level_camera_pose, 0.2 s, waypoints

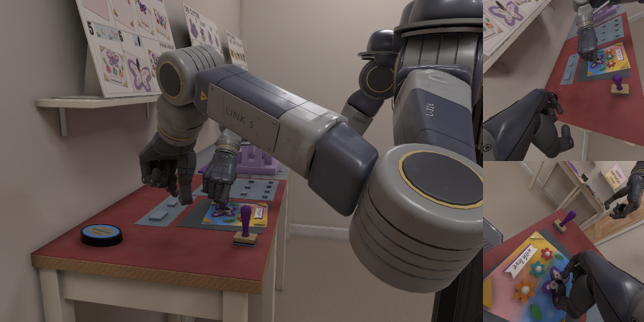R -44 308 839, -12 99 2, -11 0 -99, 5, tips 18 31 106, 19 58 108, 7 45 63, -11 42 56, -22 42 51. L -104 196 558, 0 100 0, 49 0 -87, 12, tips 18 -28 107, 17 -67 108, 6 -43 74, -10 -40 66, -22 -39 59. Base. Camera 1144, 0 22 98, 100 -1 0
R489577460488599502489500401005t500500500i500500500m500500500r500500500l500500500 L474549390500600500549500413012t500500500i500500500m500500500r500500500l500500500 B500500500

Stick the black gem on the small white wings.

R489576461489599507488506401006i499505500m500499506r501498506l501497505
